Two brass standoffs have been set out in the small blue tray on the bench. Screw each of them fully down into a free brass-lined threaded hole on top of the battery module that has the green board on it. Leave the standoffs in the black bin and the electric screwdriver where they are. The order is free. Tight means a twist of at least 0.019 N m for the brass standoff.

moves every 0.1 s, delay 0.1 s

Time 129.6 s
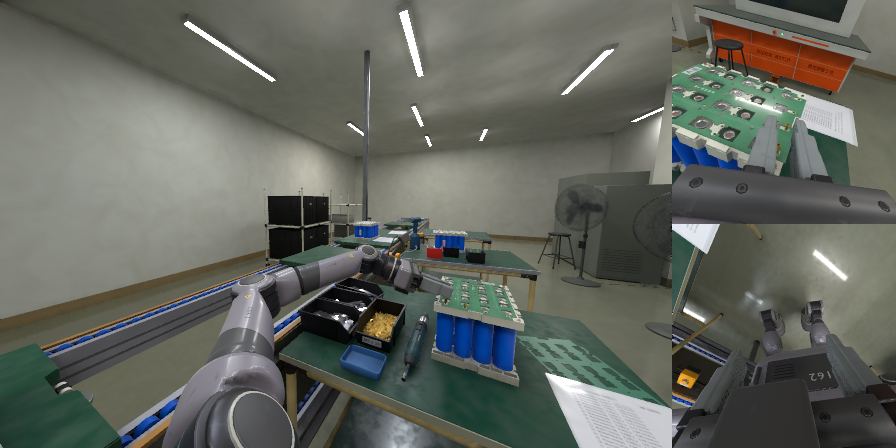C506 R567516254500600500529500404094e540485192 L571555384591533475473500404020e461549359

L500502501506499521500
L500503501506500521500
L501503501505500521500
L500502500505500521500
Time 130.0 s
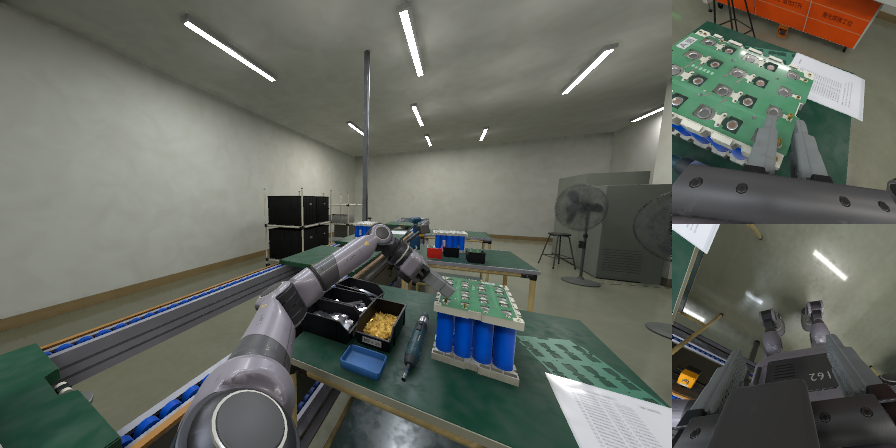C506 R567516254500600500529500404094e540485192 L571555384576561479474500403020e473554361

L499502500506500521500
L499503500506500521500
L499503500506500521500
L499503500506500521500
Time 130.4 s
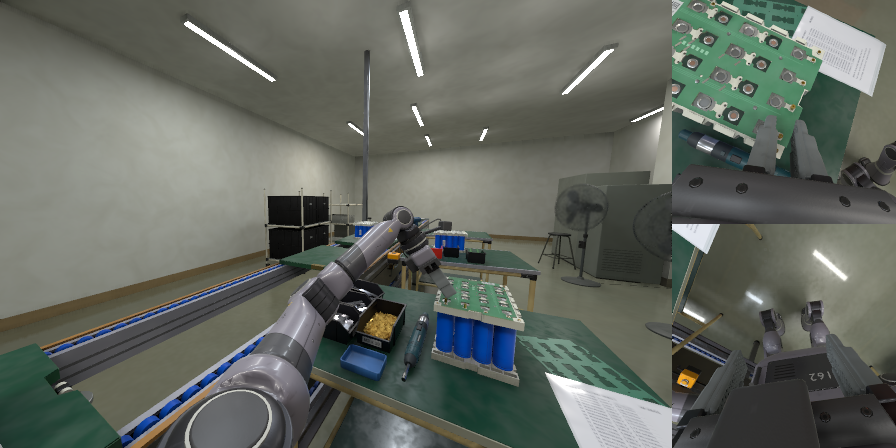C506 R567516254500600500529500404094e540485192 L571556384554583485474499403020e489552361

L498502500506500521500
L498501500506501521500
L498501500505501521500e528474488
L499501499505500519500e521472488
